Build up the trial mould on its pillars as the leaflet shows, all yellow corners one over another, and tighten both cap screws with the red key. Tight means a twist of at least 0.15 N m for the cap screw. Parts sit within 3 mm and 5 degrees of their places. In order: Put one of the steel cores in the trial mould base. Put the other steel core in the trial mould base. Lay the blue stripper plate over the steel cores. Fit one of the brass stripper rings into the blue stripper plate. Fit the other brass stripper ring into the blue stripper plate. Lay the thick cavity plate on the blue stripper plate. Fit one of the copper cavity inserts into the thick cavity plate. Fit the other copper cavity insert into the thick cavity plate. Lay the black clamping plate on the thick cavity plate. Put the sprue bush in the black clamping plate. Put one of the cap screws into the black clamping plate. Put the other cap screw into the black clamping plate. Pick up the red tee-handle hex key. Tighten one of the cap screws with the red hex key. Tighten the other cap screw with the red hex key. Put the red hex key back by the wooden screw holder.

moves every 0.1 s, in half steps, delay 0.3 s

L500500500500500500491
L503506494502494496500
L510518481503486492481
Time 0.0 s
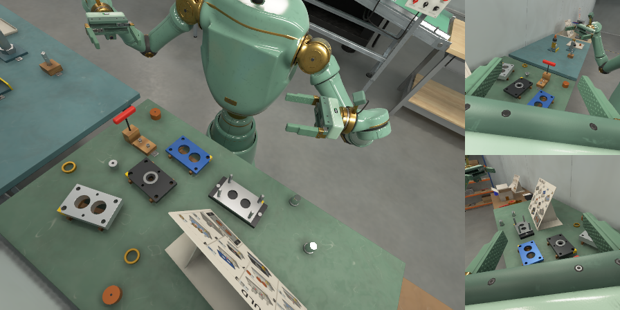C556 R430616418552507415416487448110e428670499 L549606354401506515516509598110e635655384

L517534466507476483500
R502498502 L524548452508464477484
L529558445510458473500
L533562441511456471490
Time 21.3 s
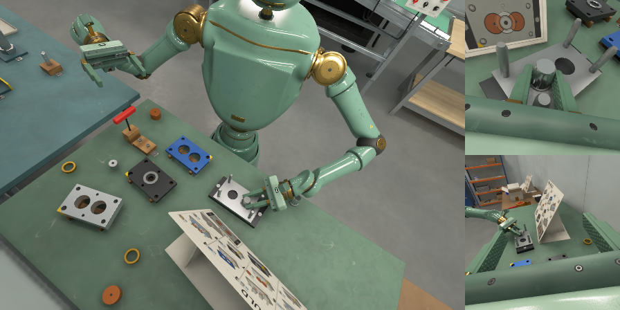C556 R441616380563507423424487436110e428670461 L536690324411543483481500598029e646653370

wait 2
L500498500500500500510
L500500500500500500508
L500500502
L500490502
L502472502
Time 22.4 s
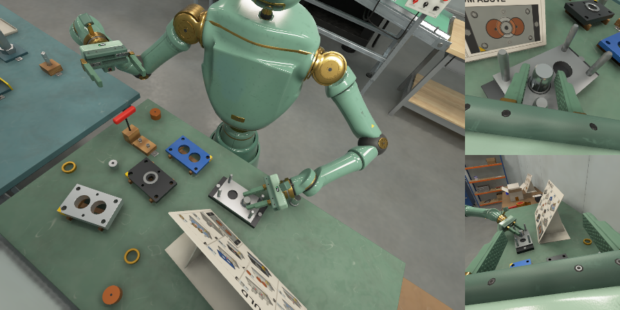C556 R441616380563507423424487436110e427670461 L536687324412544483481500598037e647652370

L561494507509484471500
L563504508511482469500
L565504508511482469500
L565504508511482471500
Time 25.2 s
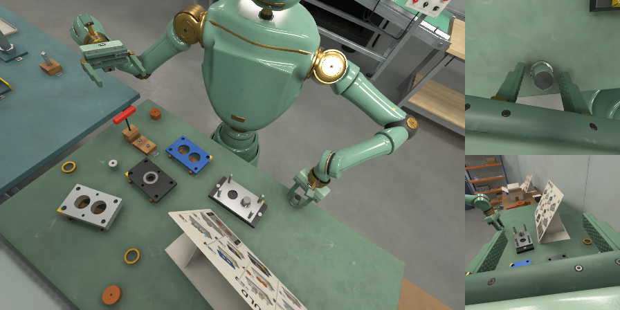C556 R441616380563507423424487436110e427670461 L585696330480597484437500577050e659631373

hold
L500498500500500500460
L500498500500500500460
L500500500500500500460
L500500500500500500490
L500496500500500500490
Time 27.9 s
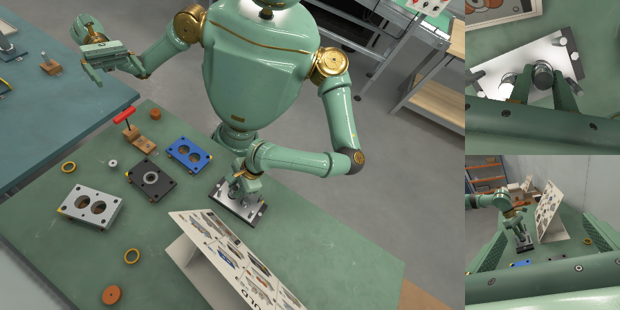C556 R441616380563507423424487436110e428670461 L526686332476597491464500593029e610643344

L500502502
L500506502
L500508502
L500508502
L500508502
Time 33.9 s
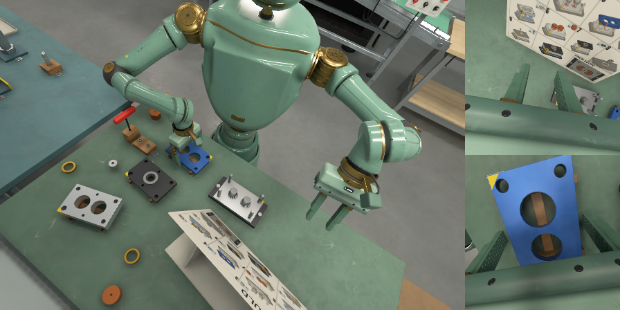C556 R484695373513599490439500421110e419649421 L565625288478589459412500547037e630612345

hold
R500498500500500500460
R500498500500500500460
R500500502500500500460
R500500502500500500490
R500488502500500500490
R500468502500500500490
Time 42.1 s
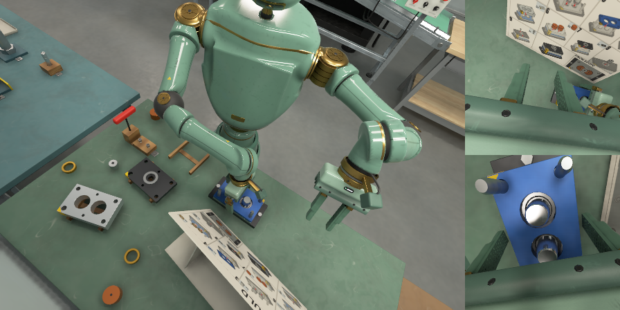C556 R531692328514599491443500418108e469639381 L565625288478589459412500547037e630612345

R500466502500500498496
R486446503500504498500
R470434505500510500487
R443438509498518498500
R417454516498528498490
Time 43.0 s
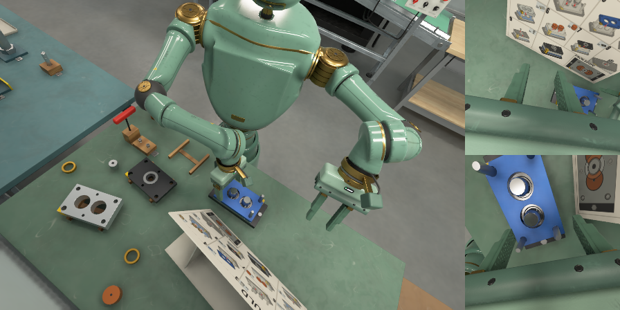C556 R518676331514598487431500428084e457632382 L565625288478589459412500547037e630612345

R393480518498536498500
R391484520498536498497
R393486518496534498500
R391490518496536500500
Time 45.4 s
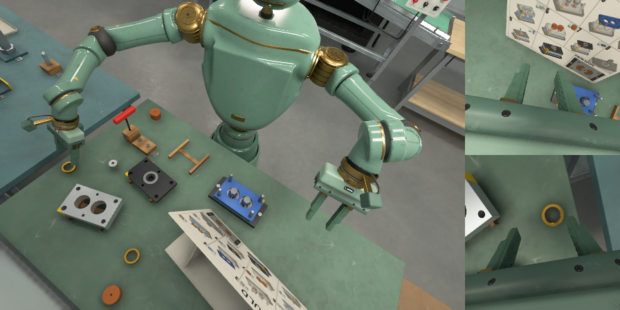C556 R387681354477592470422501563068e406633443 L565625288478588459412500547037e630612345

R500502500
hold
hold
hold
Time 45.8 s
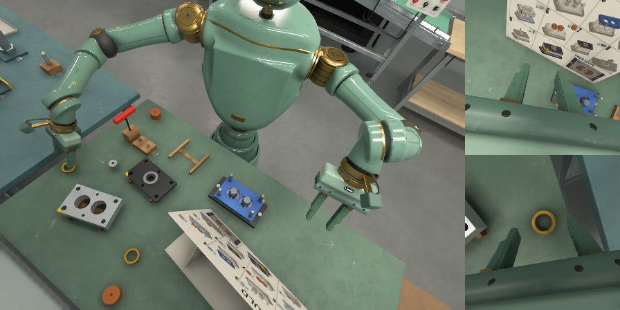C556 R382686355474592471426501567068e406634443 L565625288478589459412500547037e630612345

R502498500
hold
R502498500
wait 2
R500518498
R498536496
R495546494
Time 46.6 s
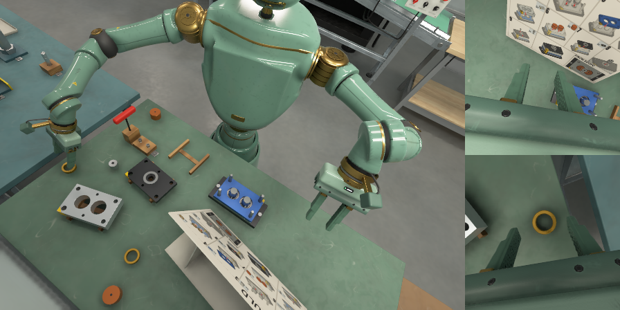C556 R382686355474592471426501567068e407635442 L565625288478589459412500547037e630612345

R491542493500500502500
R493532495
R496522496
hold
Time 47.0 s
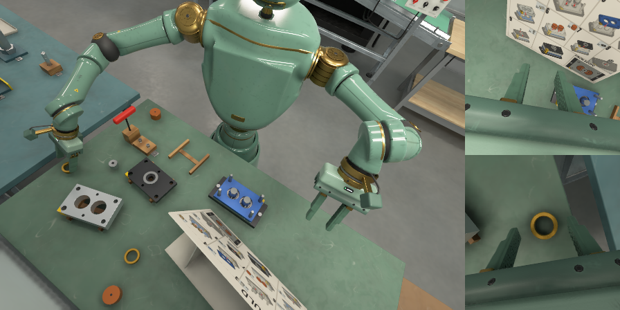C556 R382693354474592471426501567068e408637441 L565625288478589459412500547037e630612345

hold
hold
hold
R500500500500500500460
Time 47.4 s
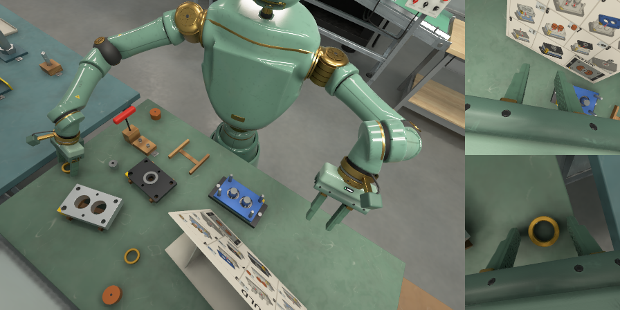C556 R381697353473592471426500567068e409640439 L565625288478589459412500547037e630612345

R500500500500500500460
R502498500500500500460
R500498502500500500490
R500494502500500500490
R500476502500500500490
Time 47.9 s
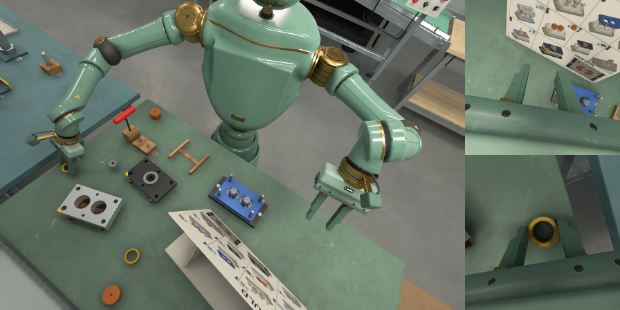C556 R381697353473592471426500567043e409640439 L565625288478589459412500547037e630612345

R506454499
R530442493500494500500
R557438489500488500500
R583448484500482500500
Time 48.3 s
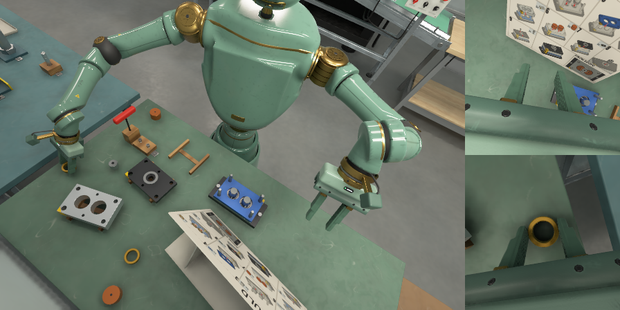C556 R381695353473592471426500567043e408639440 L565625288478589459412500547037e630612345

R599460481500478498500
R606464478500476498500
R609466480500474498500
R609470480500476500500
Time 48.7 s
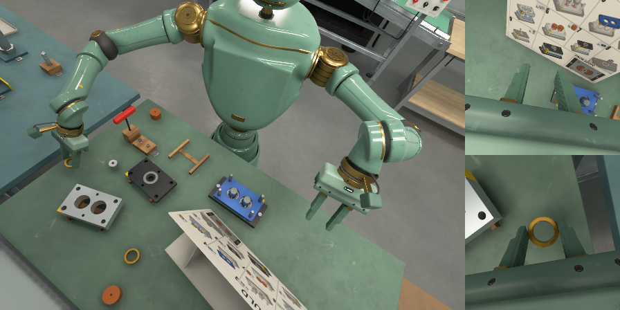C556 R391684351475592469421500561043e407635440 L565625288478589459412500547037e630612345

R613474480500476500500
R612478478502476498500
R611480480502476498500
R611484480500476500500
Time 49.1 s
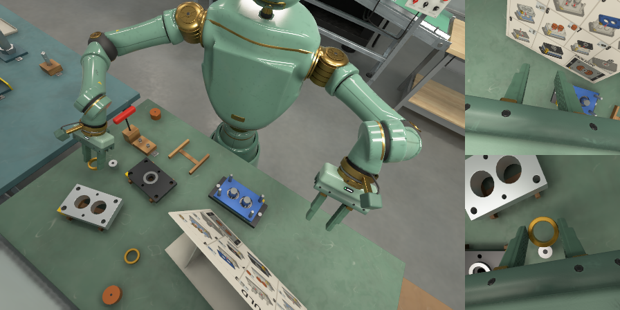C556 R413677346481592465412500547043e408634436 L565625288478589459412500547037e630612345

R611488480498476500500e519496448
R613492480500474498500e523488442
R613494482500474498500e527484439
R611494482500476500500e533490439
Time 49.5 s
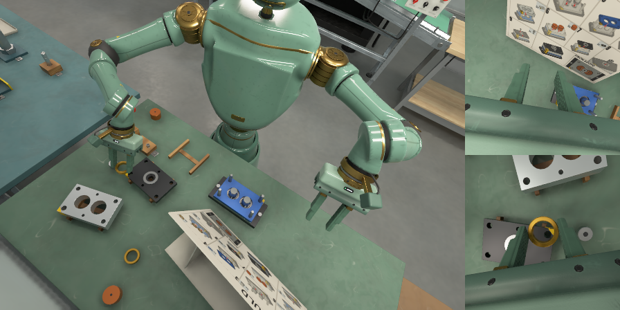C556 R434673342487592463406500533043e411635426 L565625288478589459412500547037e630612345

R613496482500476500500e538486436
R611498482500476498500e543488438
R611498482500476498500e547486438
R613498482500476500500e553484437
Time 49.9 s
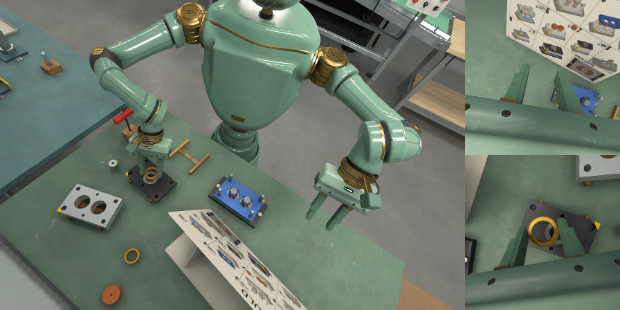C556 R460672337494592461401500513043e417632413 L565625288478589459412500547037e630612345

R613498482498476500500e559488440
R611498482498476498500
R611498484500476498500
R611498484500476500500e572486449
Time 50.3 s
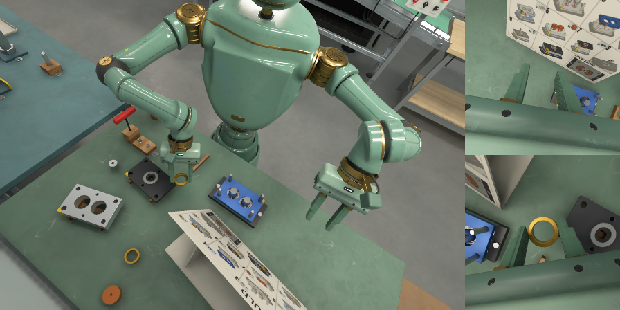C556 R484672333501592461400500496043e427629399 L565625288478589459412500547037e630612345

R611496482500476500500e576482453
R611496482498478498500e579490459
R609498482498478498500e583500464
R601508485498478498500
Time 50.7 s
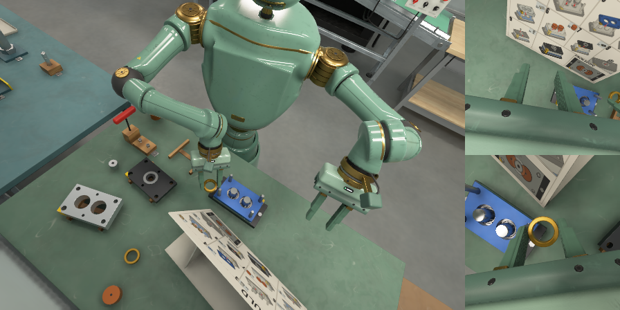C556 R508672329508592462402500478043e442627387 L565625288478589459412500547037e630612345

R591518486500480498500
R556530493500488498500
R520536498
R500526500
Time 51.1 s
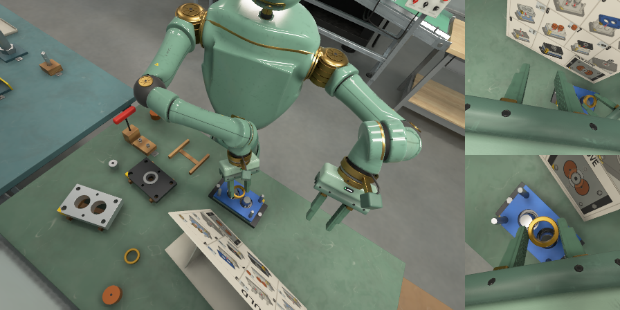C556 R530673325514592464407500463043e459626379 L565625288478589459412500547037e630612345

hold
hold
hold
R498500502
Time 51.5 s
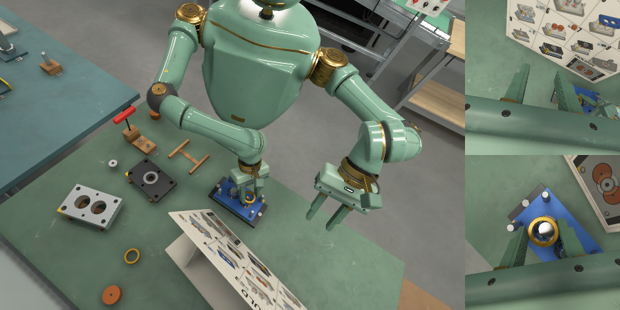C556 R537679324517592465409500458043e466630379 L565625288478589459412500547037e630612345

R496504500500500502500
R498508500
R500510500
R500510500
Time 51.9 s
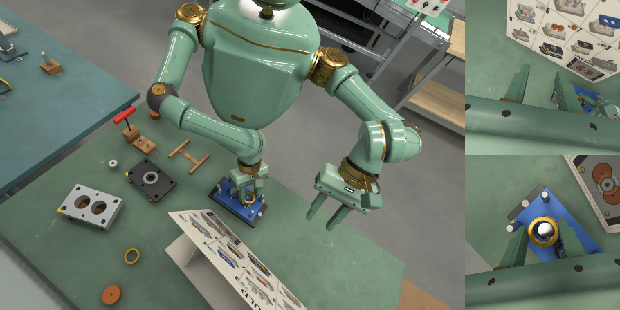C556 R537680324517592465409501458043e466630379 L565625288478589459412500547037e630612345

R500508502
R500508502
R500508502
R500510502
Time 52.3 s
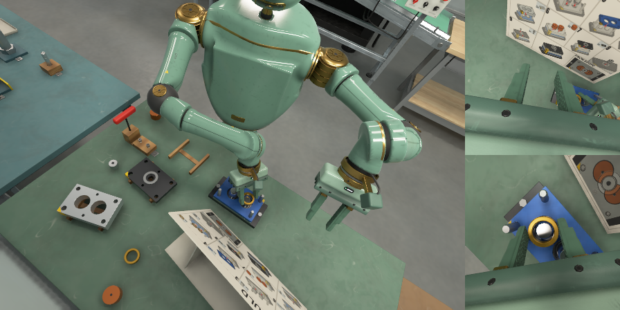C556 R537682323516592465409500458043e466631379 L565625288478589459412500547037e630612345

R500510502
R500510500
R500508500
R500510502
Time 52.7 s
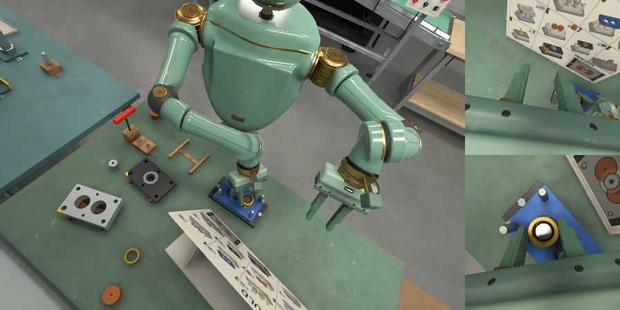C556 R537684323516592465409500458043e466633379 L565625288478589459412500547037e630612345

R500510502
R500510502
R500508502
R500506502
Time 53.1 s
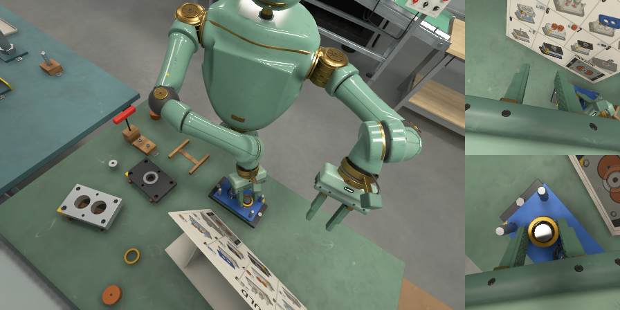C556 R537686323516592465409500458043e466634380 L565625288478589459412500547037e630612345

Re500494500
hold
hold
hold
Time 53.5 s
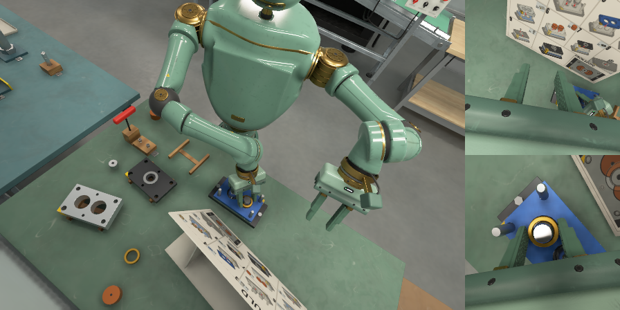C556 R537688323516592465409500458043e467635380 L565625288478589459412500547037e630612345

hold
R500500500500500500510
R500500500500500500508
R500500502
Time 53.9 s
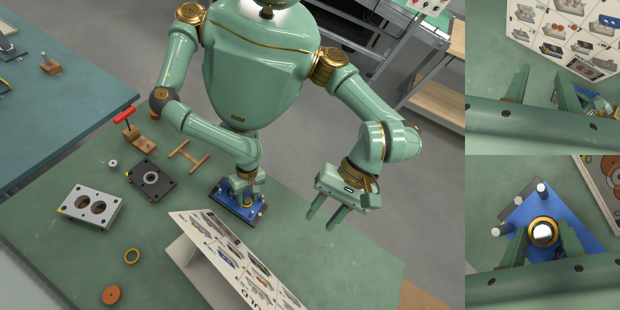C556 R537689323516592465409500458043e467634380 L565625288478589459412500547037e630612345

hold
R500496502
R500480502
R500460500
R498436500
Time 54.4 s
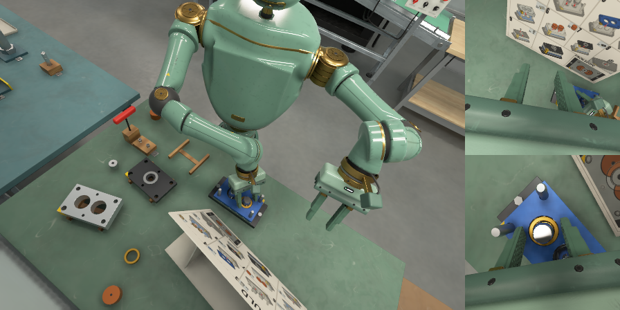C556 R537689323516592465409500458051e467634380 L565625288478589459412500547037e630612345

R500420500
R500412500
R500414500
R500432500
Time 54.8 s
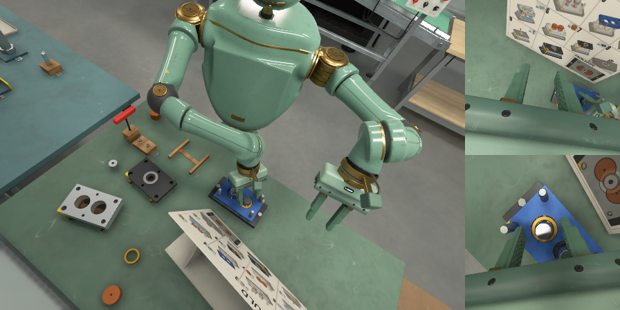C556 R537681323516592465409500458051e466630379 L565625288478589459412500547037e630612345

R500452500
R500476500
hold
hold
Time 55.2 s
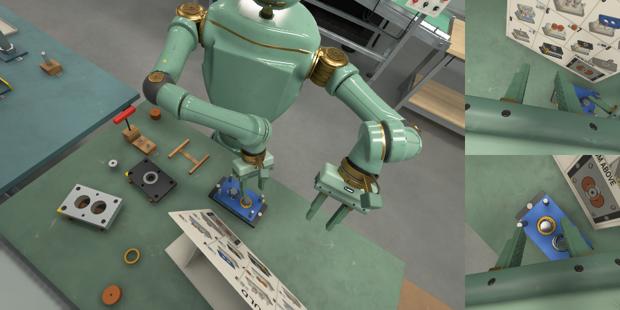C556 R537664323516592465409500458051e465619377 L565625288478588459412500547037e630612345

R500500502
hold
B500500503
B502499514
B504497528
B506496542
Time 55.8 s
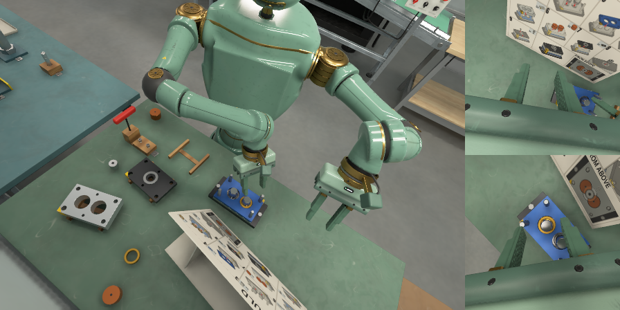C556 R537661323516592465409500458051e465617377 L565625288478589459412500547037e630612345

B507495554
B509494565
B510494571
B510494574
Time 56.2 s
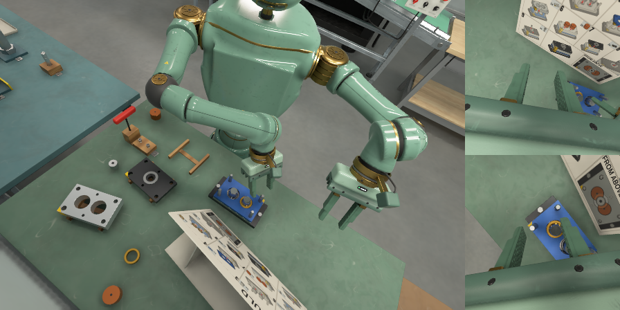C556 R545661322519592466413500451051e469617370 L575625289481589458409500541037e636612351

B510493574
B510493570
B509494563
B508495553
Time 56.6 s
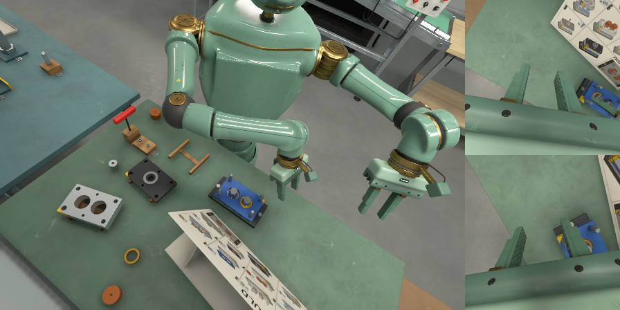C556 R567661322525592471424500435051e484617354 L603625296490589455402500522037e651612368

B506497540
B503498526
B501499513
hold
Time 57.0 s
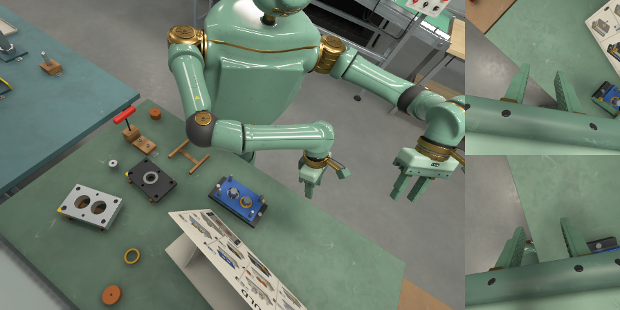C556 R585661325530592475437500423051e499617342 L626625305498588453400500505037e661612387

hold
hold
hold
hold
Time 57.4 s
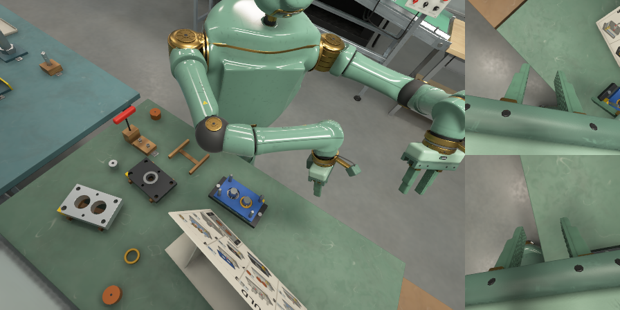C556 R592661328531592477442500419051e504617339 L634625310501588453400500498037e663612392

R476502506500504500500
R453504510500508500505
R425508515500512500500
R407510518502514502504
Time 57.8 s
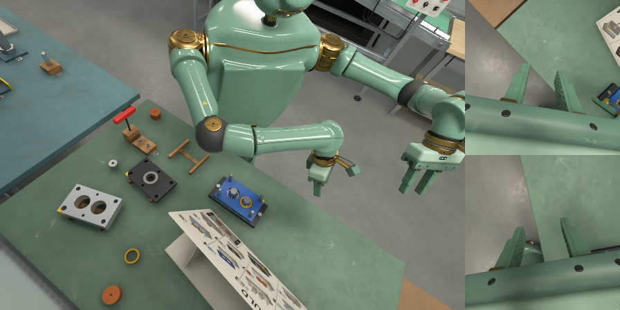C556 R592661327531592477442500419051e503617339 L634625310501589453400500498037e663612392

R396512522502518502500
R391512520502518502500
R389512516502518502500
R389512512502518502504
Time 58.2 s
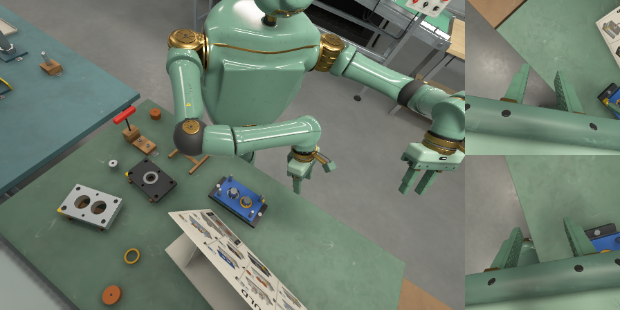C556 R576663331529592475434500425060e491618336 L634625310501589453400500498037e663612392

R388512506502520502500
R387512498502520504500
R389510492502518504500
R388510488502518502500
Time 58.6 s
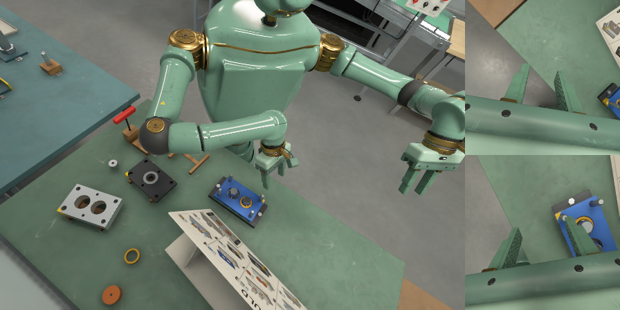C556 R556665334526592472426500433064e471619336 L634625310501589453400500498037e663612392

R388510482502520502500
R388510478502520502503
R391508474502518502500
R391508470500518502500
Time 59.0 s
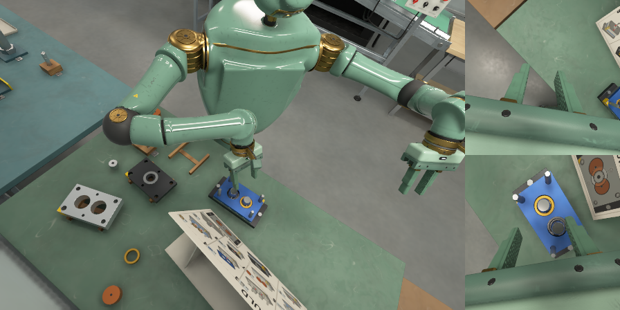C556 R532668332521593470418500443064e449620342 L634625310501589453400500498037e663612392

R393506468500518502500
R393506468500518502500
R393508468502518502500
R393508468502520502500
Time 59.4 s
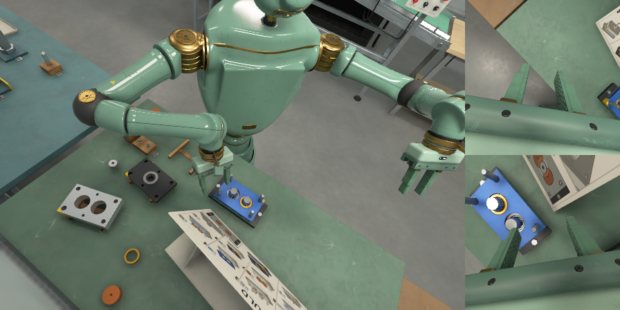C556 R506670326516593468410501457067e429620354 L634625310501588453400500498037e663612392

R392508466500520502500
R396508463500518502500
R398508461500518502500
R398510457502520502500
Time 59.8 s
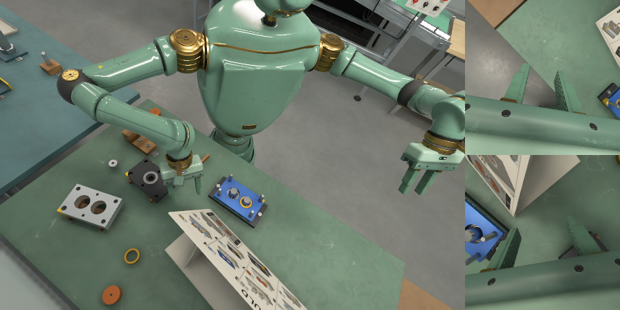C556 R484672320511594467405501469067e415618369 L634625310501588453400500498037e663612392

R401512449500522502500
R410516438500522500500
R431522426500522500500
R454526412500522502500
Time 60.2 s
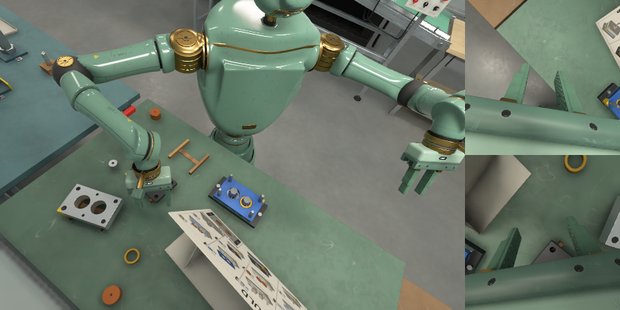C556 R462674311506594467402500482067e409617380 L634625310501588453400500498037e663612392

R479528405500520502500e542516430
R500528410500516502500
R507530439500510502500
R505532471498506502500
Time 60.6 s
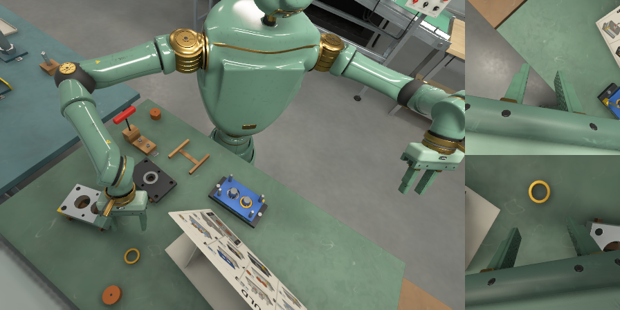C556 R449679294501594467400500498067e411619376 L634625310501588453400500498037e663612392

R503522490498502500500
hold
hold
hold
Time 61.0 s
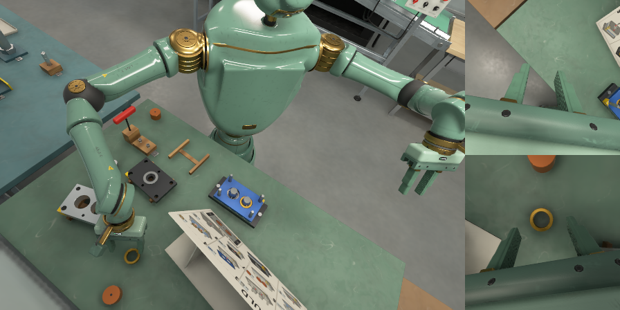C556 R449684283498595468400500505067e419622365 L634625310501589454400500498037e663612392

R506518497
R507536493
R505546491
R503544492498500500500
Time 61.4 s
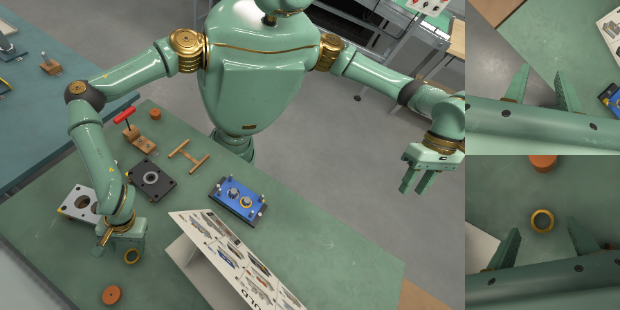C556 R449686283498595468400500505067e419623365 L634625310501589453400500498037e663612392

R501536494
R500524496
R500510498
hold
